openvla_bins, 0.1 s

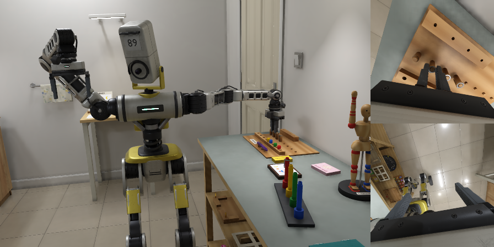R -426 -109 1179, 5 97 24, -99 8 -11, 110. L 518 39 1819, 5 97 25, 46 20 -87, 18. Base. Camera 559, -5 -97 -24

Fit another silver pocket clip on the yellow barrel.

128 128 128 128 128 128 255 128 124 127 128 128 128 0 128 128 128
